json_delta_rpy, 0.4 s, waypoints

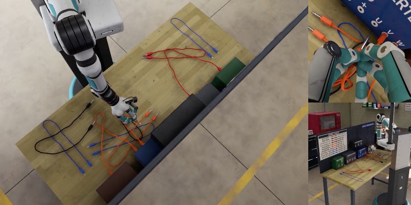R 515 118 135, 55 39 -74, 32 -92 -25, 3, tips 0 -9 141, 10 -3 141, 2 5 140, -5 13 144, -11 -10 144. Base. Camera 822 61 1351, -27 15 -95, 37 93 4

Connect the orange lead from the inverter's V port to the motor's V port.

{"arm": {"position": {"x": 2.5, "y": -3.1, "z": -1.0}, "rotation": {"roll": 0.2, "pitch": 0.1, "yaw": 0.0}, "grip": 0.06, "thumb": {"thumb_x": 0.0, "thumb_y": -4.2, "thumb_z": 1.3}, "index": {"index_x": 2.4, "index_y": -0.2, "index_z": 0.2}, "middle": {"middle_x": -0.8, "middle_y": 3.8, "middle_z": 1.5}, "ring": {"ring_x": -1.0, "ring_y": -8.0, "ring_z": -4.0}, "little": {"little_x": 3.0, "little_y": 7.6, "little_z": -2.9}}, "base": {"forward": 48.1, "left": -47.6, "turn_left": 0.0}}
